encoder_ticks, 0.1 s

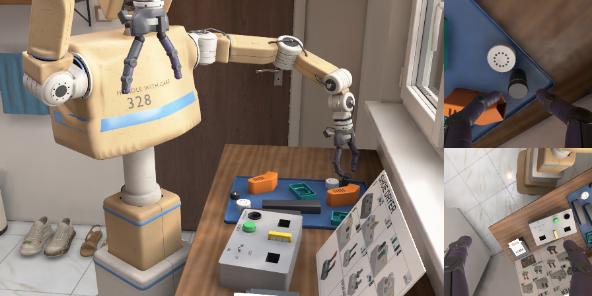R joints 164 4 -144 80 -85 77 40, 342 -224 1364, 0 0 -100, 0 100 0, 126, tips 0 -74 146, 0 74 147. L joints 83 58 -108 62 -55 8 -3, 446 534 912, 20 -4 -98, 18 98 0, 50, tips 0 34 146, 0 -33 147. Torso joints 605. Base. Camera 1117 -924 1626, -60 71 -38, 77 64 -1
3910,2090,414,2953,1085,2928,2504,126,0,-74,146,0,74,147,2990,2711,823,2752,1428,2143,2014,50,0,34,146,0,-33,147,605,0,0,2048

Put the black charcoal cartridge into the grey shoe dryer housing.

3911,2091,415,2955,1084,2927,2505,126,0,-74,146,0,74,147,2964,2701,824,2734,1453,2145,2012,30,0,22,146,0,-21,147,605,0,0,2048
